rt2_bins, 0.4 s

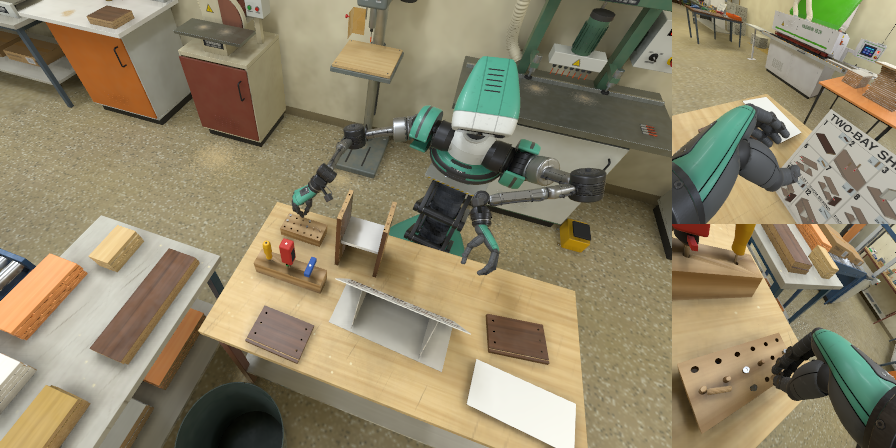R 625 -473 94, 0 0 -100, 74 -68 0, 0, tips 15 39 125, 24 51 126, 6 51 126, -9 41 62, -21 40 56. L 622 194 277, 80 -14 -58, -24 -97 -9, 42, tips 15 -18 124, 21 -75 126, 3 -75 125, -13 -76 122, -28 -78 109. Base. Camera 1331 88 1209, -52 -30 -80, -53 85 3

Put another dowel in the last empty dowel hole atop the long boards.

0 127 134 198 128 127 150 255 128 128 128 128 128 128 128 128 128 128 128 128 128 128 128 128 128 128 128 128 128 142 128 128 128 128 128 128 128 128 128 128 128 128 128 128 128 128 128 128
